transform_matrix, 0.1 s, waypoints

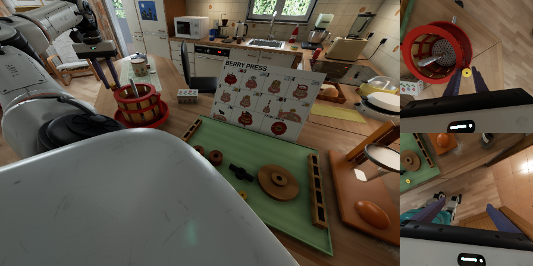R 330 -280 347, 0 0 -100, 0 -100 0, 128. L 99 783 195, 0 0 -100, -96 29 0, 34. Base. Head 58 44. Camera 114 70 471, 38 61 -69, 85 -53 0
right matrix: 1.000 -0.002 0.001 0.330 -0.002 -1.000 0.000 -0.280 0.001 0.000 -1.000 0.347; gripper: 0.128
left matrix: -0.291 -0.957 0.000 0.099 -0.957 0.291 0.003 0.783 -0.003 0.001 -1.000 0.195; gripper: 0.034
base: 0.000 0.000 0.000
head: 1.010 0.768

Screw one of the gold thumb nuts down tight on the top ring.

left matrix: 0.089 -0.996 -0.001 0.099 -0.996 -0.089 0.003 0.783 -0.003 0.001 -1.000 0.196
head: 1.008 0.768
